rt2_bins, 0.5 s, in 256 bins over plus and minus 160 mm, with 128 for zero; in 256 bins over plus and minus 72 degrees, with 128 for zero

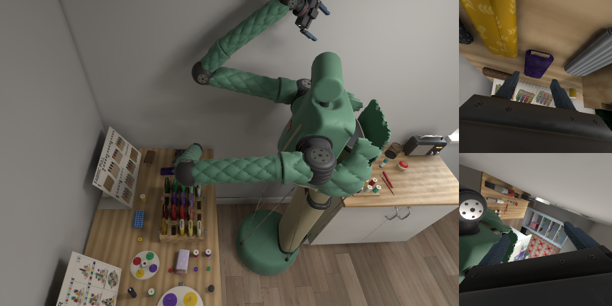R 113 -292 965, -82 -22 -52, -30 -60 74, 110. L 776 -85 62, 65 13 -74, -20 98 0, 64. Base. Camera 485 950 1462, -3 -65 -76, -99 -7 10

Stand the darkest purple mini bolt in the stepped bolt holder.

0 128 128 128 128 128 128 0 128 128 98 128 128 128 107 128 128 128
